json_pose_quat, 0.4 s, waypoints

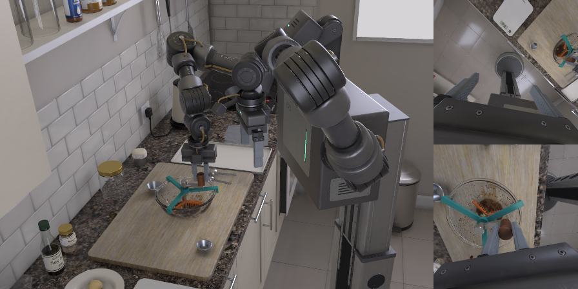R 380 -235 169, 0 -1 -100, -94 35 0, 26. L 302 138 464, 0 0 -100, 0 -100 0, 110. Base. Camera 578 1158 1063, -16 -86 -48, -98 21 -5
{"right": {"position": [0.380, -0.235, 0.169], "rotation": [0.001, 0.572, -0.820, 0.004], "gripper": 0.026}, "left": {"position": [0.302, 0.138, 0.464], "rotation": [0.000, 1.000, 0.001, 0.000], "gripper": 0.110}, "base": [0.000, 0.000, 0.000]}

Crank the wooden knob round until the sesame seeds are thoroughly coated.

{"right": {"position": [0.442, -0.200, 0.170], "rotation": [-0.004, 0.575, -0.818, -0.002], "gripper": 0.000}}
